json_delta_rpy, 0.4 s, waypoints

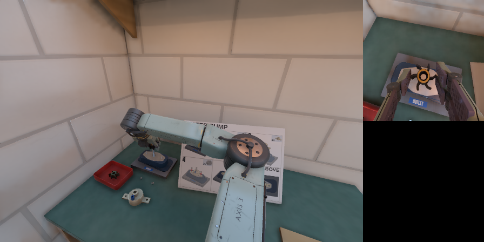R 823 120 131, 56 -10 -82, -18 -98 0, 43. Base. Camera 247 -3 545, 90 -3 -44, -4 -100 0

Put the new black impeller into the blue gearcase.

{"arm": {"position": {"x": 0.2, "y": 0.0, "z": -17.4}, "rotation": {"roll": 0.1, "pitch": 0.0, "yaw": 0.0}, "grip": 0.34}, "base": {"forward": 0.1, "left": 0.1, "turn_left": 0.0}}
